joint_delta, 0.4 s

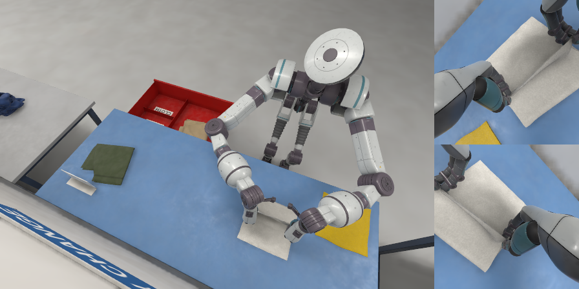R joints 103 33 -68 85 70 -96 39, 786 -134 856, -53 -7 -84, 84 11 -54, 0, tips 22 51 152, 31 69 154, 6 68 153. L joints 100 27 -62 82 65 -100 35, 791 94 855, -53 11 -84, -82 17 54, 0, tips 22 -51 151, 30 -70 153, 6 -67 152. Torso joints 361. Base. Camera 1148 -170 2011, -50 -21 -84, -36 93 -2

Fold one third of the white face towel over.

R496484495459505496479500t502522491i498483493m500494497 L505485481455509502482500t502481492i499514494m500504498 B500500500
